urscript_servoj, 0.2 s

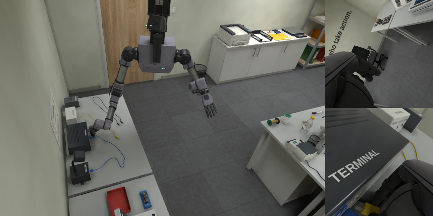R joints 7 17 55 -9 -85 145, 319 -529 19, 13 -8 -99, -83 -56 -7, 7, tips 15 32 124, 21 55 126, 5 54 125, -11 40 61, -27 38 55. L joints -2 32 142 4 -95 7, 416 401 427, 14 41 -90, -99 3 -14, 96, tips 15 12 123, 26 -105 124, 5 -106 125, -16 -106 122, -40 -102 103. Torso joints 602. Base. Camera 1689 -27 1535, -76 5 -65, 1 100 6
servoj([0.1284, 0.3026, 0.9543, -0.1500, -1.4780, 2.5393]) # right
rq_move(236) # right
set_thumb([0.015, 0.032, 0.124]) # right
set_index([0.021, 0.055, 0.126]) # right
set_middle([0.005, 0.054, 0.125]) # right
set_ring([-0.011, 0.040, 0.061]) # right
set_little([-0.027, 0.038, 0.055]) # right
servoj([-0.0340, 0.5504, 2.4789, 0.0636, -1.6601, 0.1290]) # left
rq_move(0) # left
set_thumb([0.015, 0.012, 0.123]) # left
set_index([0.026, -0.105, 0.124]) # left
set_middle([0.005, -0.106, 0.125]) # left
set_ring([-0.016, -0.106, 0.122]) # left
set_little([-0.040, -0.102, 0.103]) # left
set_torso([0.602])
set_base([0.000, 0.000, 0.0000])

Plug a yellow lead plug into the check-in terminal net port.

servoj([0.1010, 0.2992, 1.0020, -0.1503, -1.4990, 2.5410]) # right
rq_move(255) # right
set_thumb([0.016, 0.046, 0.120]) # right
set_index([0.020, 0.046, 0.122]) # right
set_middle([0.005, 0.048, 0.122]) # right
set_ring([-0.011, 0.040, 0.059]) # right
set_little([-0.027, 0.038, 0.054]) # right
servoj([-0.0359, 0.5533, 2.4798, 0.0648, -1.6595, 0.1316]) # left
